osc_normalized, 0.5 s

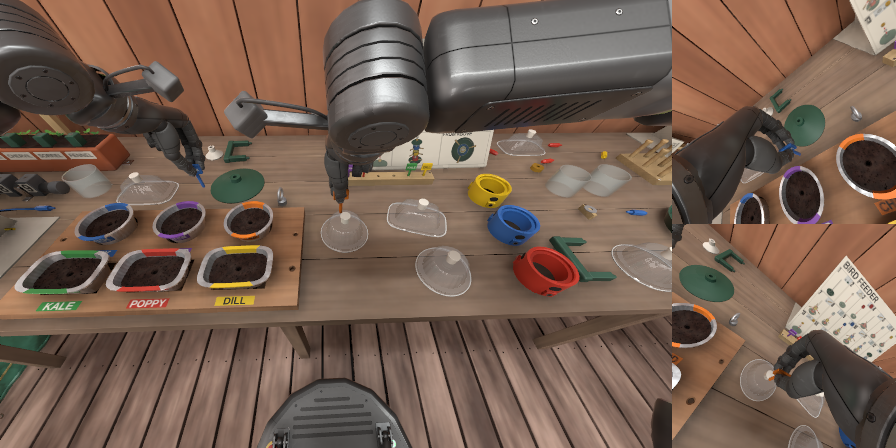R 454 -24 139, 0 -1 -100, 100 0 0, 1, tips 15 38 124, 23 53 125, 6 54 125, -10 42 56, -22 42 51. L 534 247 137, 1 -1 -100, -100 2 -1, 1, tips 15 -39 124, 24 -54 125, 6 -54 125, -10 -43 56, -22 -42 51. Base. Camera 175 -3 395, 63 -4 -77, -4 -100 1

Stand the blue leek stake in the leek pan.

[0.106, 0.703, -0.006, 0.001, 0.004, -0.008, 1.00, 0.000, 0.000, 0.000, 0.000, 0.000, 0.000, 0.000, 0.000, 0.000, 0.000, 0.000, 0.000, 0.000, 0.000, 0.000, -0.203, 0.734, -0.011, -0.004, -0.004, 0.014, 1.00, 0.000, 0.000, 0.000, 0.000, 0.000, 0.000, 0.000, 0.000, 0.000, 0.000, 0.000, 0.000, 0.000, 0.000, 0.000, 0.000, 0.000, 0.000]
